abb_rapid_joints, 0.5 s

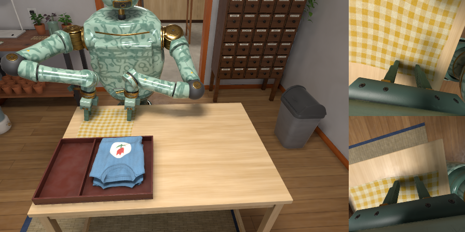R joints 100 40 -113 138 -142 106 158, 323 -189 776, 0 -21 -98, -100 2 0, 40. L joints 71 22 -83 127 99 -116 47, 328 17 774, 0 -15 -99, -100 1 0, 41. Torso joints 207. Base. Camera 1276 175 1479, -80 6 -60, 6 100 2
T_ROB_R: MoveAbsJ [100.1,40.3,-112.6,137.9,-141.9,105.9,157.8], vmax, fine, tool0;
T_ROB_R: g_MoveTo 40.3;
T_ROB_L: MoveAbsJ [71.4,22.2,-83.0,126.7,99.2,-115.5,47.2], vmax, fine, tool0;
T_ROB_L: g_MoveTo 41.4;
Set_torso [206.6];
Set_base [0.0,0.0,0.0];

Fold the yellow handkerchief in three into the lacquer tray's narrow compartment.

T_ROB_R: MoveAbsJ [99.7,40.4,-112.9,137.6,-142.3,105.6,157.7], vmax, fine, tool0;
T_ROB_L: MoveAbsJ [71.3,22.0,-83.3,126.3,99.0,-115.5,47.2], vmax, fine, tool0;
T_ROB_L: g_MoveTo 41.5;
